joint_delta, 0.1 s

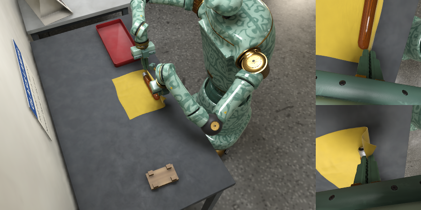R joints 108 38 -87 110 -111 95 -46, 504 -92 67, -1 26 -97, -100 1 1, 2. L joints 78 27 -48 110 133 -141 -145, 501 92 70, -1 -26 -97, -100 1 1, 2. Torso joints 168. Base. Camera 834 832 1149, -22 -52 -82, -92 39 0

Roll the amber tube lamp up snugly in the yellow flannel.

R500475490419506497444498 L497468518422468485447498 B500500500
